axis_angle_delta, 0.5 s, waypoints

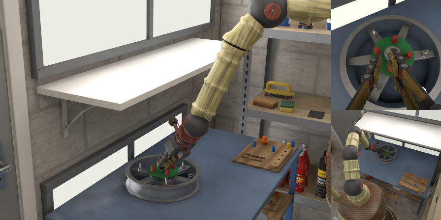R 745 118 109, 55 -38 -75, -55 -83 2, 20. Base. Camera 172 1495 819, 36 -87 -32, -92 -39 2

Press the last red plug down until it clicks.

position: -0.8 -1.7 1.9; rotation: 0.97 0.22 0.04 1.8; gripper: 3.3
base: 0.0 0.0 0.1
